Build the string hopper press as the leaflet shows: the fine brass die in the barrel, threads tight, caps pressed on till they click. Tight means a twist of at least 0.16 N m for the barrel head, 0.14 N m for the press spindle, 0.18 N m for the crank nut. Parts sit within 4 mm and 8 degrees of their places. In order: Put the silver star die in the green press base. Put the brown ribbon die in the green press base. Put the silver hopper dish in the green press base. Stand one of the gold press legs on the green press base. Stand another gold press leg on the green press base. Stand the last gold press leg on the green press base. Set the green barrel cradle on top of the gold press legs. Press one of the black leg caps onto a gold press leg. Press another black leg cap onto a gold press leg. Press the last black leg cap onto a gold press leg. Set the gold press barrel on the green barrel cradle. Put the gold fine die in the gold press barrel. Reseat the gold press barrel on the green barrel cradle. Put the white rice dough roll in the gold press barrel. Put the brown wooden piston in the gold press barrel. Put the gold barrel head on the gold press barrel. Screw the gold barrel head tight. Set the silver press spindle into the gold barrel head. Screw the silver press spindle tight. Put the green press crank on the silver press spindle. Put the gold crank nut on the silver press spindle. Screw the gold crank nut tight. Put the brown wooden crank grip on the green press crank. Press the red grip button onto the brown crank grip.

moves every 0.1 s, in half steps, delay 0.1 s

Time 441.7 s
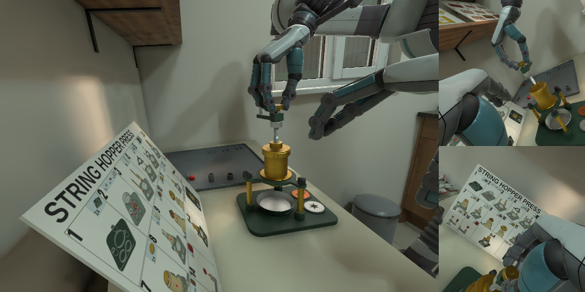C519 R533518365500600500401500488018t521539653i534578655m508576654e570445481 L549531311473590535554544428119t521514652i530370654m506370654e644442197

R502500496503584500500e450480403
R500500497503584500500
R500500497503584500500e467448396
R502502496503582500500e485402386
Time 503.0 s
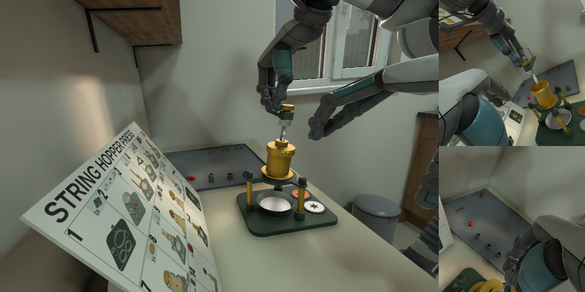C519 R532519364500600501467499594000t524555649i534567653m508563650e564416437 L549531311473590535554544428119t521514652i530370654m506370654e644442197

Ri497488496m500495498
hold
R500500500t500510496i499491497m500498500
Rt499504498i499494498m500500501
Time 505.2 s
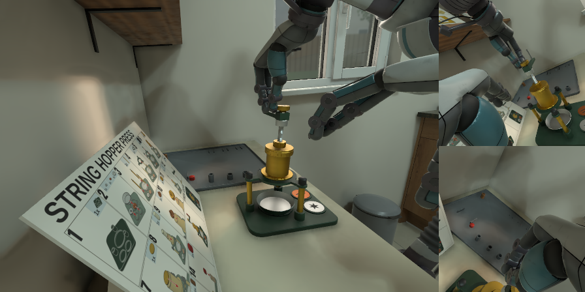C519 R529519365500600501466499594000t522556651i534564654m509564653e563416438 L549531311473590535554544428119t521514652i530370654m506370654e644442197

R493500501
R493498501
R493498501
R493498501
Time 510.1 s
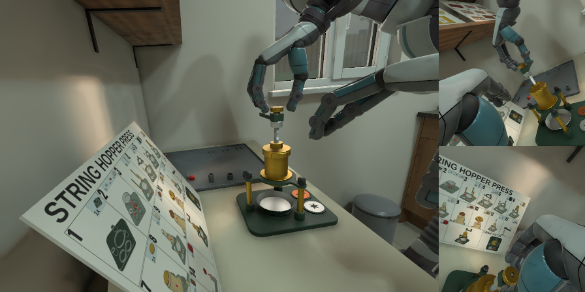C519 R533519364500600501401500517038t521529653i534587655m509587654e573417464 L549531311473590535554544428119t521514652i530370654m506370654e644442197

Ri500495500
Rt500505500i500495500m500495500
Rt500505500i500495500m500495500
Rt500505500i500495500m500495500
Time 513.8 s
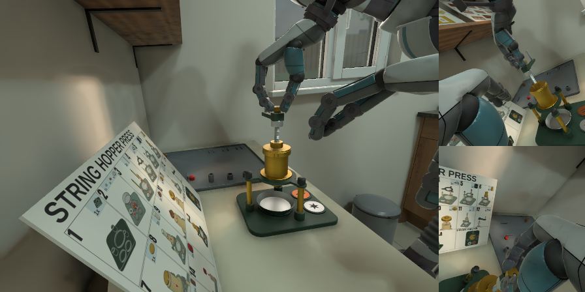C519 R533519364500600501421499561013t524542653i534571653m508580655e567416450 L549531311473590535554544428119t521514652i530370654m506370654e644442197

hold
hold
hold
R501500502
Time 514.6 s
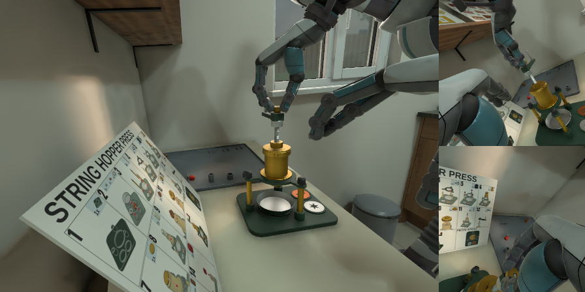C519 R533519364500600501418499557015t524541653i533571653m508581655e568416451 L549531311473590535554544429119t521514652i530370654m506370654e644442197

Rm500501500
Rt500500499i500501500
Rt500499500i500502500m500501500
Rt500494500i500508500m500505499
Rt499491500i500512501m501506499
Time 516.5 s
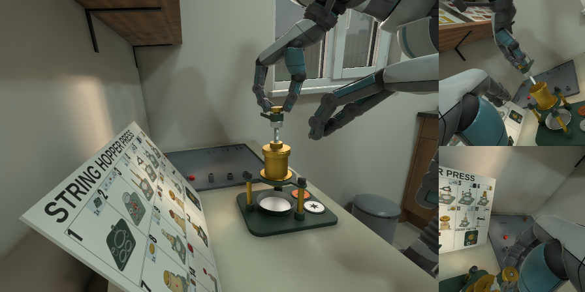C519 R533519364500600501419499559023t521536653i533579654m509580655e567416451 L549531311473590535554544428119t521514652i530370654m506370654e644442197

Rt500503500i500499500
R502500499500504500500t501508498i499497499m500494499
Rt502517495i499492497m500490497
R500500500500502500500t503524492i498487496m500486495
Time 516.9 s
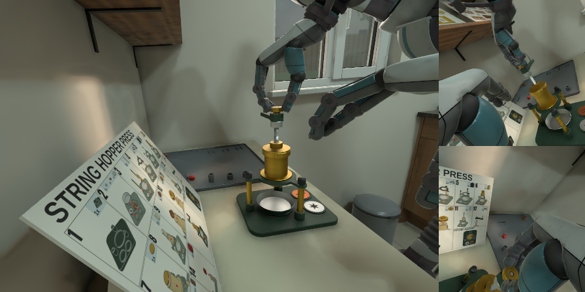C519 R533519364500600501421499561019t522539653i533578654m509580654e567416450 L549531311473590535554544428119t521514652i530370654m506370654e644442197

R500500500500502500500t502517494i499490497m500490496
R500500500500504500500t501518494i499490497m499490496
R500500500500510500500
R500498500500518500500
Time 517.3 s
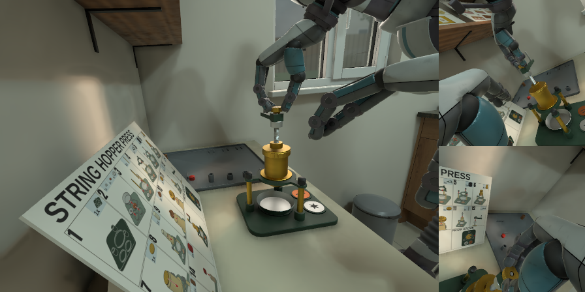C519 R533519364500600501423499564017t522540652i534577654m508578654e567416449 L549531311473590535554544428119t521514652i530370654m506370654e644442197

R499498498500520500500i498490497
R499500498500520500500t502518495
R500500500500518500500t503518495
R500500500500514500500t504518495
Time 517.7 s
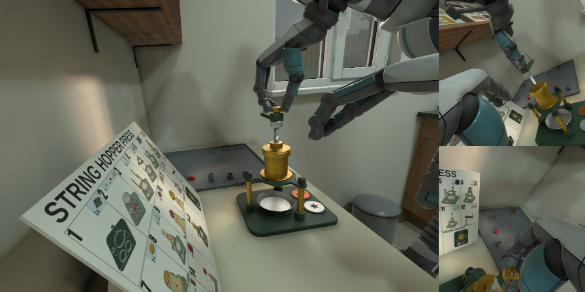C519 R533519364500600501433499574017t519540652i534576654m508578654e565417446 L549531311473590535554544428119t521514652i530370654m506370654e644442197

R501500502500508500500t505519494m500490497
Rt506522493i497489497m500489496
Rt507525491i497488496m500487495
Rt507527490i497487495
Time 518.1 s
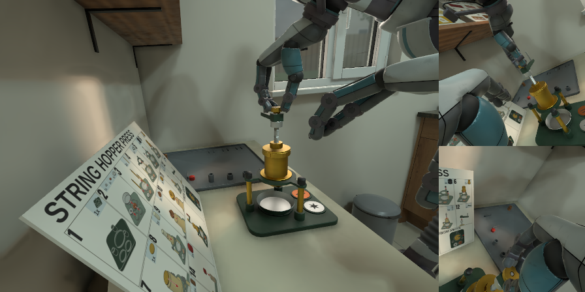C519 R533519364499600501435499576016t519540652i534576654m508578654e565417445 L549531311473590535554544428119t521514652i530370654m506370654e644442197

R500500500500502500500
R500500500500510500500e501492489
R500500500500520500500e497496481
R500500500500524500500
R500500500500524500500t509526490
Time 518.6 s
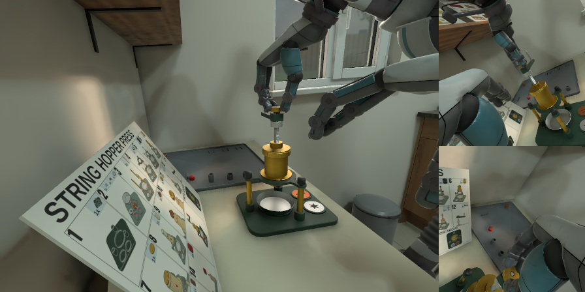C519 R533519364499600501442499582016t518541652i534576654m509578654e565416443 L549531311473590535554544428119t521514652i530370654m506370654e644442197

R500500500500516500500
hold
hold
Rt511526491m499485494
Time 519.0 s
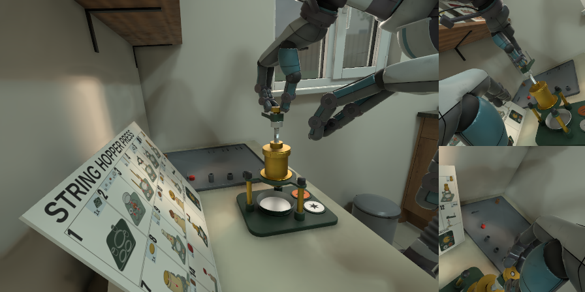C519 R533519364499600501449499586016t517541652i534576654m509579654e564417441 L549531311473590535554544428119t521514652i530370654m506370654e644442197

Rt509520494i498490497m500489496
Rt503507498i499497499m500496499
R501498502t499500500i500501500m501500500
Rt500499500m500501500
Ri500501500
Rt501500500m500501500
Rt501498500i499503500m500503500
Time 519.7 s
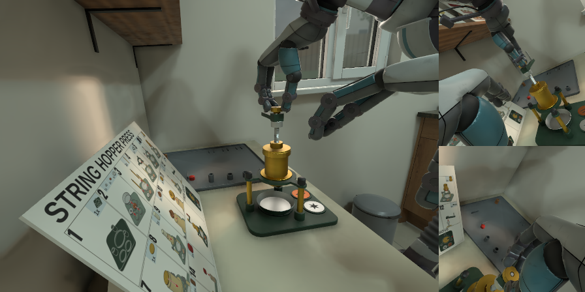C519 R533518364499600501450499586020t517538652i535578654m509581655e564417441 L549531311473590535554544428119t521514652i530370654m506370654e644442197

Rt502493500i499507500m500506500
Rt504491500i499508500
Rt503494501i499508501m500502500
Rt502498501i500502501
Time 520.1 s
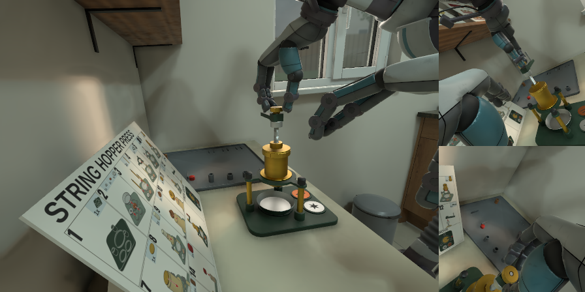C519 R533518364499600501450499587035t520531652i534586654m509586655e564417441 L549531311473590535554544428119t521514652i530370654m506370654e644442197

hold
Ri500497500
Rt501500500
R500496500
R500484500
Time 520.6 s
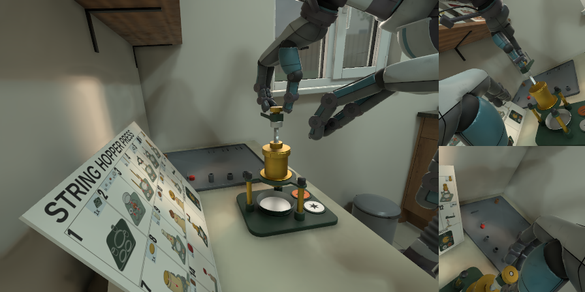C519 R533518364500600501450499587034t521531653i534585655m509585655e564417441 L549531311473590535554544428119t521514652i530370654m506370654e644442197

R500470503
R494456511
R486446523500498500500e524474530
R471446546e529476549
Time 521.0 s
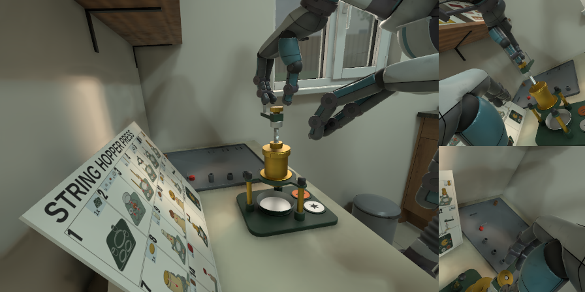C519 R532511365499600501450499586034t521531653i534585655m509585655e567413445 L549531310473590535554544429119t521514652i530370654m506370654e644442197

R460456570500498500500e531486566
R448474586499498498500e529500576
R440486592500498500500
R436502591500498500500
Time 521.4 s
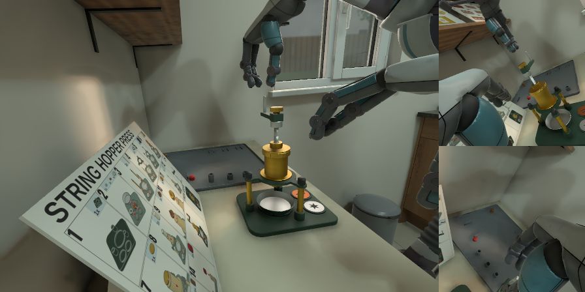C519 R523503380500600501448500586034t521531653i534585655m509585655e573412460 L549531311473590535554545429119t521514652i530370654m506370654e644442197

R435512586500496500500
R434528582e513528555
R435542578501498502500e508528543
R437552574501498502500e502534536
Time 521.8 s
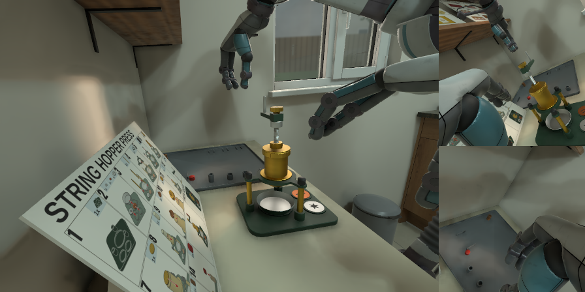C519 R509507398501600500447500585034t521531653i534585655m509585655e576418472 L549531311473590535554544429119t521514652i530370654m506370654e644442197

R436554572e499538533
R434556571500498503500e498538528
R434558571500496503500e493558538
R433556569e493572538
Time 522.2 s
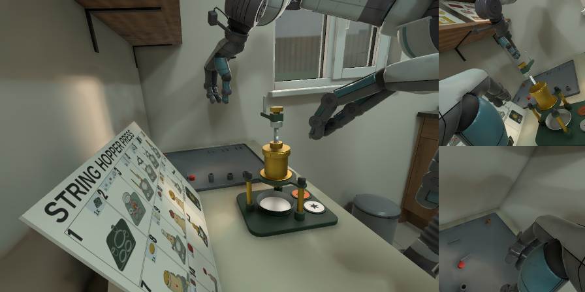C519 R496518413501600501445500584034t521531653i534585655m509585655e575427478 L549531311473590535554544429119t521514652i530370654m506370654e644442197

R433558569
R432556568500498503500
R432558565501496502500
R431556563
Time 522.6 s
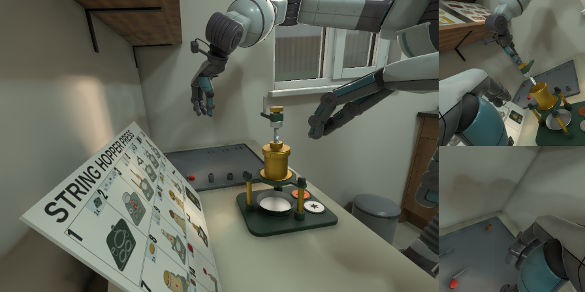C519 R482530428501600500444500583034t521531653i534585655m509585655e574439483 L549531311473590535554544428119t521514652i530370654m506370654e644442197

R428556563500498503500e489558509
R429558565500498503500e488564508
R428560566500496503500e486556499
R426558562e482546489
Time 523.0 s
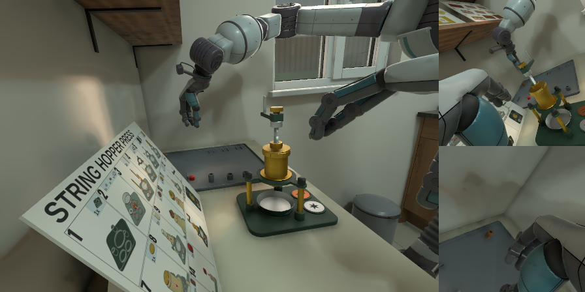C519 R468542441502600501442500582034t521531653i534585655m509585655e571451483 L549531311473590535554544429119t521514652i530370654m506370654e644442197

R425556560e477546480
R425556557500498503500e473548473
R423554554e474548467
R423556554501496504500e471554461
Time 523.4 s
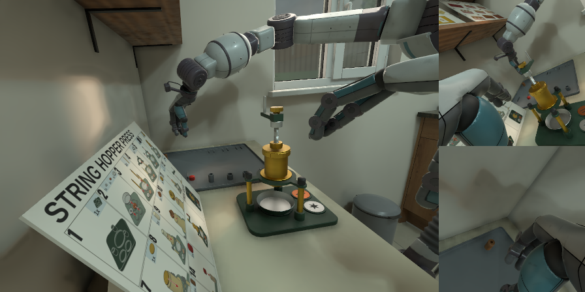C519 R452553454502600500441501580034t521531653i534585655m509585655e566460478 L549531311473590535554544428119t521514652i530370654m506370654e644442197

R424558553e469560453
R427550548e471560448
R435548541500498503500e471562443
R447546533e477560443
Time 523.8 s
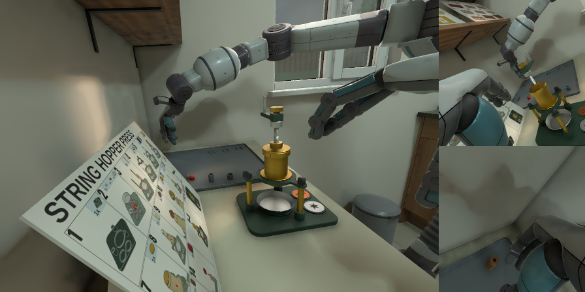C519 R437564465502600500439501580034t521531653i534585655m509585655e559473467 L549531311473590535554544428119t521514652i530370654m506370654e644442197

R456538525501498504500
R471536515
R484536506
R492520499
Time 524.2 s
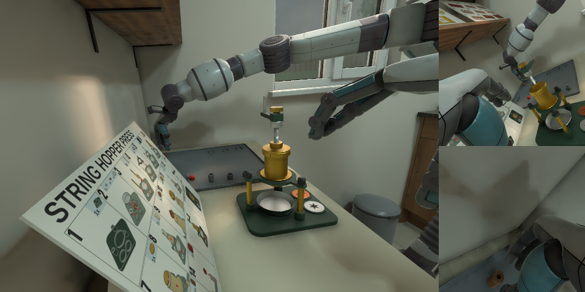C519 R429573471502600500438501579034t521531653i534585655m509585655e556483457 L549531311473590535554544428119t521514652i530370654m506370654e644442197

hold
R500500500
hold
R499502498
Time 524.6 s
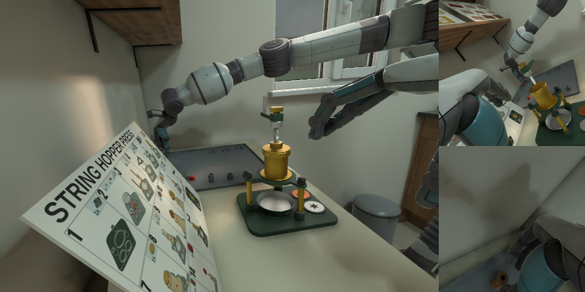C519 R429574471501600501438500579034t521531653i534585655m509585655e556484457 L549531311473590535554544428119t521514652i530370654m506370654e644442197

R496510495
R493520492
R495528494
R496532495
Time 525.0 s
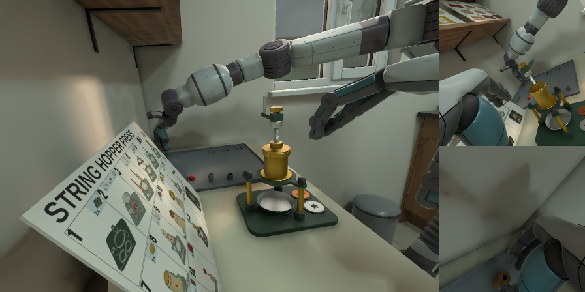C519 R428577470501600500438500579034t521531653i534585655m509585655e555488453 L549531311473590535554544428119t521514652i530370654m506370654e644442197

R497526500
R500520500
R500510500
hold
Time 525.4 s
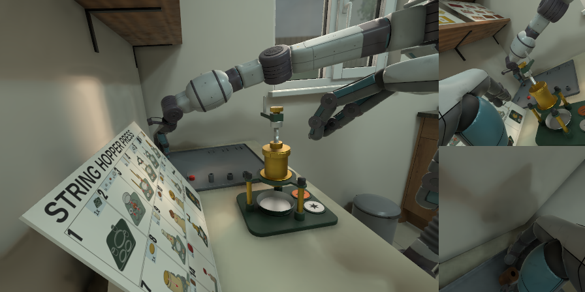C519 R428582470501600500438500579034t521531653i534585655m509585655e555491450 L549531311473590535554544428119t521514652i530370654m506370654e644442197

hold
hold
Rt500504500i500496500m500496500
Rt500505500i500494500m500495500
Rt500505500i500494500m500495500
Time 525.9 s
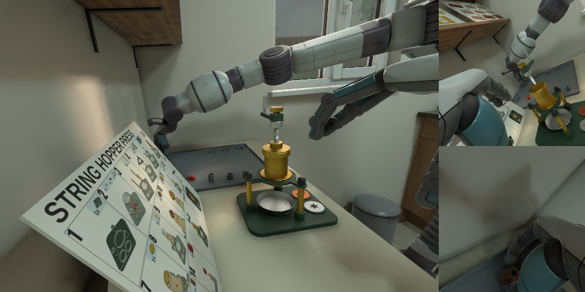C519 R428582470501600501438500579030t521532653i534583655m509584655e555492450 L549531311473590535554544428119t521514652i530370654m506370654e644442197

Rt500504500i500494500m500495500
Rt500504500i500494500m500495500
Rt500504500i500494500m500495500
Rt500504500i500494500m500495500
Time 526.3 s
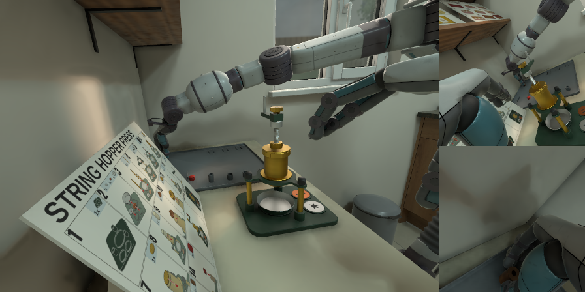C519 R428582470501600501438500579018t522538653i534575655m509577655e555492450 L549531311473590535554544428119t521514652i530370654m506370654e644442197

Rt499500500i500493500m500494500
Rt500503499i500498499m500498499
Rt501510497i499497498m500497498
Rt502516495i499496497m500496497
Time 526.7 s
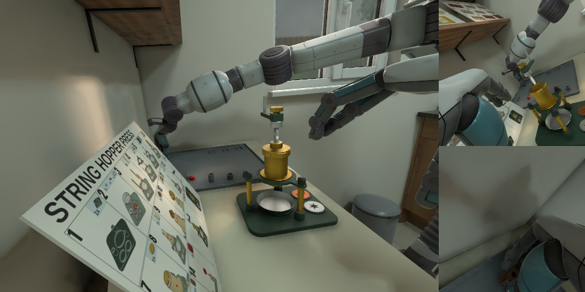C519 R428582470501600501438500579015t521537654i534571655m509574655e555492450 L549531311473590535554544428119t521514652i530370654m506370654e644442197

hold
Rt501514496i499493498m499493497
hold
Rt501512497
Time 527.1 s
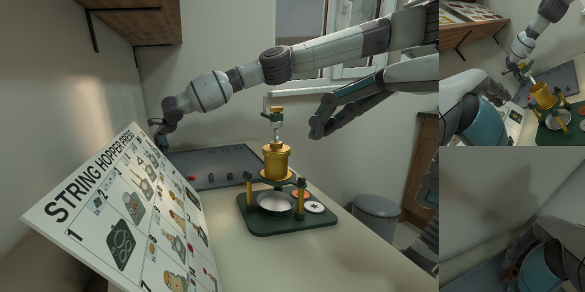C519 R428582470501600501438500579012t522541652i534572655m509575655e555492450 L549531311473590535554544429119t521514652i530370654m506370654e644442197

Rm500493497
hold
R502494499498498501500
R502480499
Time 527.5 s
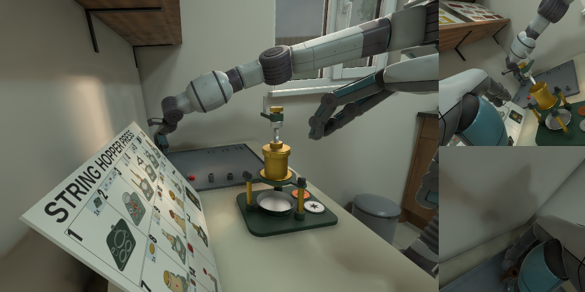C519 R428582470501600500438500579012t522541653i534572655m509574654e555491452 L549531311473590535554544428119t521514652i530370654m506370654e644442197

R509464495500494500500
R524456482500488500500e517436568
R540452467500480500500e528420587
R558448454499476498500e538416592
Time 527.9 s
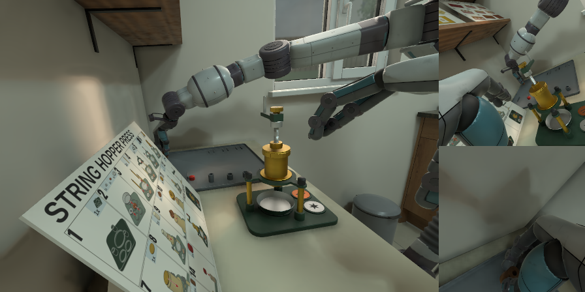C519 R431575467500600501433499575012t522541653i534572655m509574654e558479465 L549531311473590535554544429119t521514652i530370654m506370654e644442197

R569446445499472498500
R575442440499470498500
R575442437499468498500
R575442437497468497500e548442564
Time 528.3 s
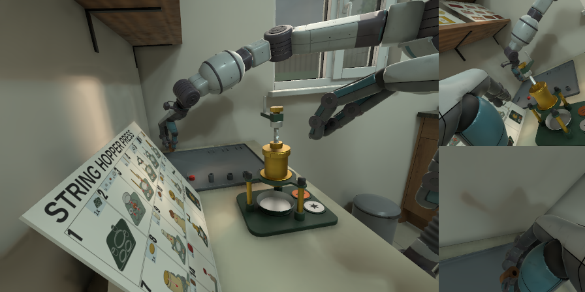C519 R445563456499600501420498560012t522541653i534572655m509574654e568464482 L549531311473590535554545429119t521514652i530370654m506370654e644442197

R575442437499468496500
R577440436499468496500
R578440437499470496500
R576440438499470498500e540464539
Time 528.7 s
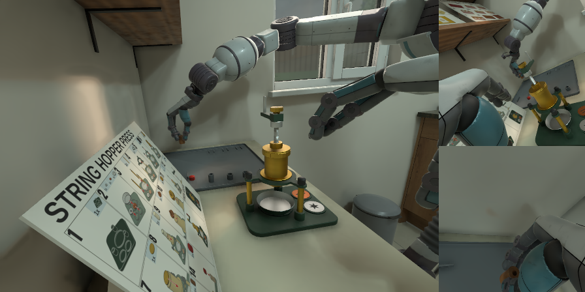C519 R461551442499600501408499540012t522541653i534572655m509574654e577455493 L549531311473590535554545429119t521514652i530370654m506370654e644442197

R575440437499468498500e537464534
R575442437499468498500e538468531
R575440437499468496500e535472528
R575440437499468496500e537470527
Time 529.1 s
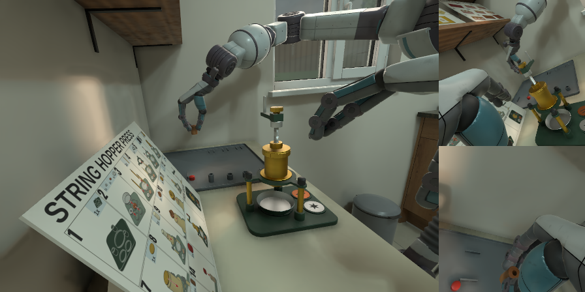C519 R476539430499600501402498519012t522541653i534572655m509574654e586448500 L549531311473590535554545429119t521514652i530370654m506370654e644442197

R577444436500468497500e531478523
R574436435499468498500e531474520
R578446437500468497500e527474516
R575436437499468498500
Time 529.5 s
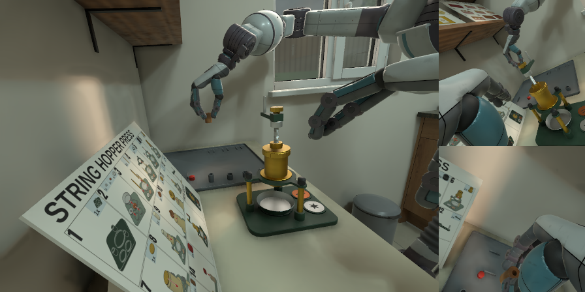C519 R493527416499600501400499496012t522541653i534572655m509574654e592443504 L549532311473590535554544429119t521514652i530370654m506370654e644442197

R575440437500468497500
R575444437500468497500
R574442435499468498500e517476504
R574442435499468498500e516468500
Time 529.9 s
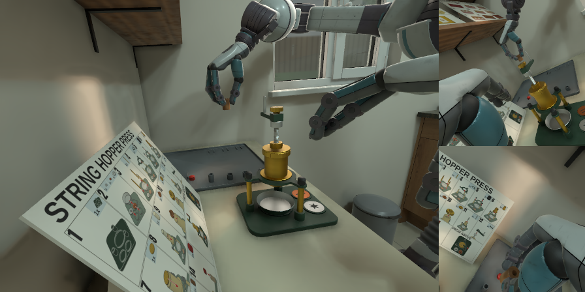C519 R508514403499600502404499473012t522541653i534572655m509574654e597438506 L549531311473590535554544429119t521514652i530370654m506370654e644442197

R574446438500470497500
R571458441500472497500
R562468446500476497500
R553478454499480498500
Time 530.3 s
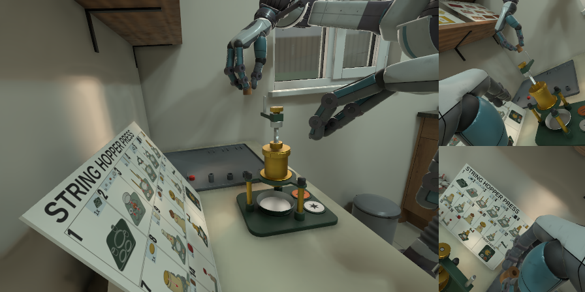C519 R523504391499600502411499454012t522541653i534572655m509574654e598433505 L549531311473590535554544428119t521514652i530370654m506370654e644442197

R541494464499484498500
R524512479499488498500i498493497e496498495
R511518491
R502512496
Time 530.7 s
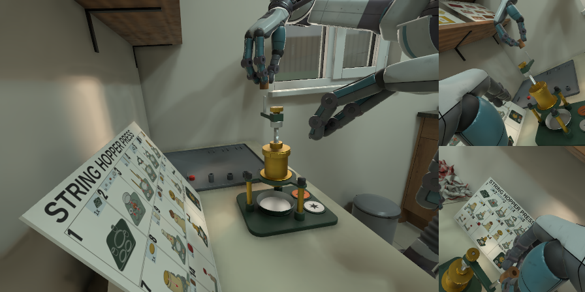C519 R531504385499600501416500445012t522540653i534571654m509574654e597433505 L549531311473590535554544428119t521514652i530370654m506370654e644442197

R502504499499498498500
R500500500
hold
hold
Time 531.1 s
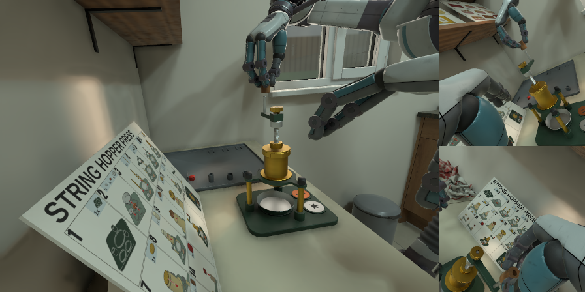C519 R531505384499600501417500444012t522540653i534572654m509574654e597433505 L549531311473590535554544428119t521514652i530370654m506370654e644442197

R499502498
R496506498
R494508500502500499500
R493508501
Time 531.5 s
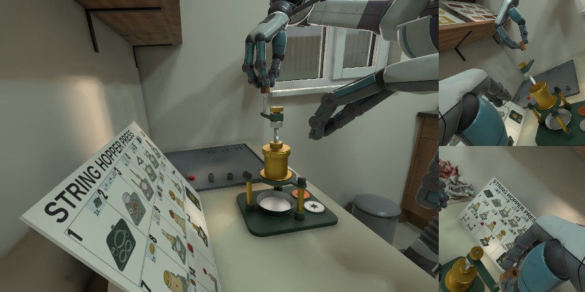C519 R530506384500600501417500444012t522540653i534572654m509574654e596433504 L549531311473590535554544428119t521514652i530370654m506370654e644442197

R494506500
hold
R500504500
R500508500
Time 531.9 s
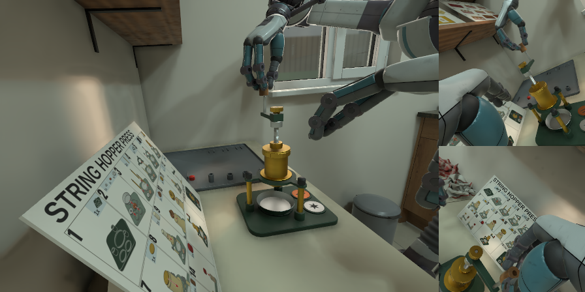C519 R530507384500600501417501444012t522540653i534572654m509574654e596434504 L549531311473590535554544428119t521514652i530370654m506370654e644442197

R500512500
R500512500
R500500500
hold
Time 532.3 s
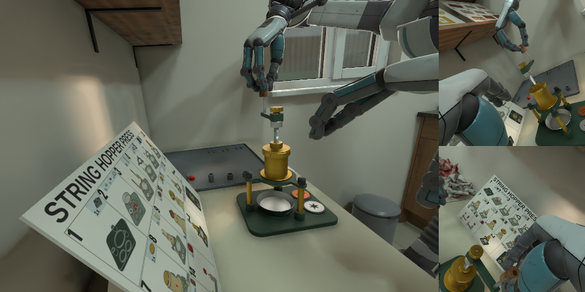C519 R530507384500600501417501444012t522540653i534571654m509574654e596434504 L549531311473590535554544428119t521514652i530370654m506370654e644442197

hold
hold
hold
Rt500513496m500494498
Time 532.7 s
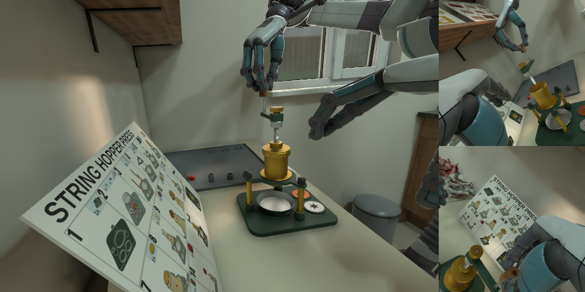C519 R530507384500600501417501444012t522540653i534571654m509574654e596434504 L549531311473590535554544428119t521514652i530370654m506370654e644442197

hold
R500502500
R500506500
R500508500
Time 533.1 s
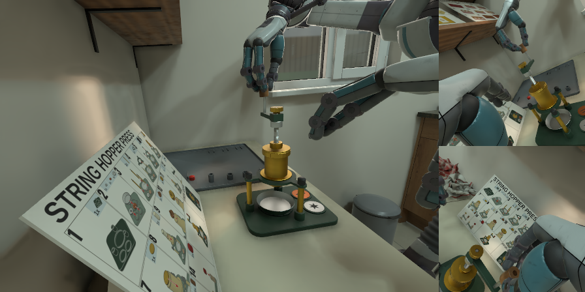C519 R530508384500600501417501444012t521540653i534571654m509574654e595434504 L549531311473590535554544428119t521514652i530370654m506370654e644442197

R500508500
R500506500
R500506500
R500508500
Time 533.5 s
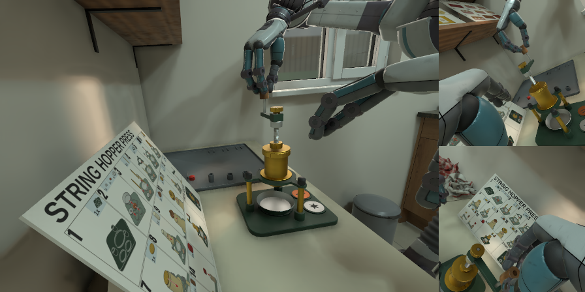C519 R530509384500600501417501444012t521540653i534571654m509574654e595435504 L549531311473590535554544428119t521514652i530370654m506370654e644442197

R500508500
R498508501
R498506501
R500506500
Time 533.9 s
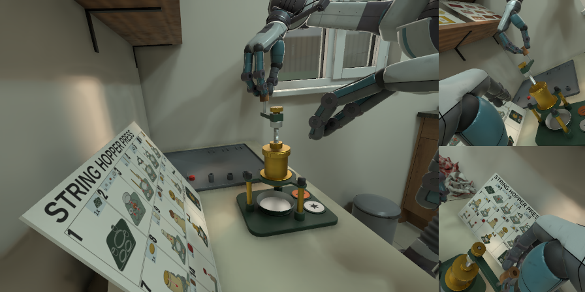C519 R530511384500600501417501444012t521540653i534571654m509574654e595436504 L549531311473590535554544428119t521514652i530370654m506370654e644442197

R500506500
R500508500
R498508501
R498508501
